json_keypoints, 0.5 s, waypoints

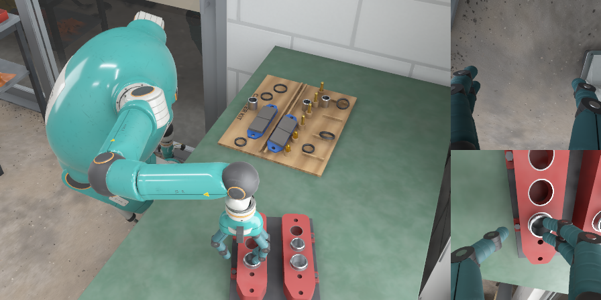R 318 -657 926, 3 -1 -100, 99 -13 3, 47, tips 0 -33 146, 12 31 147, -12 31 147. L 85 353 216, 0 0 -100, 0 -100 0, 126, tips 0 75 145, 12 -74 147, -12 -74 147. Base. Camera 243 -1273 1812, 5 73 -68, 100 -7 0
{"right": {"points": [314.4, -656.5, 1046.0, 284.6, -652.8, 925.0, 351.4, -661.7, 927.1], "thumb": [0.0, -33.2, 145.7], "index": [11.5, 31.3, 146.7], "middle": [-11.5, 31.3, 146.8]}, "left": {"points": [85.1, 353.0, 336.4, 84.8, 280.4, 216.2, 84.9, 426.5, 216.7], "thumb": [0.0, 75.1, 145.4], "index": [11.5, -74.1, 146.5], "middle": [-11.5, -74.1, 146.5]}, "base": [0.0, 0.0, 0.000]}

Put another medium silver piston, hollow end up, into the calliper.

{"right": {"points": [328.9, -586.5, 1070.5, 293.2, -582.3, 950.4, 365.6, -591.5, 950.7], "thumb": [0.0, -35.3, 145.7], "index": [11.5, 34.6, 146.4], "middle": [-11.5, 34.0, 146.4]}, "left": {"points": [84.1, 354.1, 337.2, 84.3, 281.1, 217.2, 84.2, 427.2, 217.2]}, "base": [-0.2, -0.3, 0.000]}
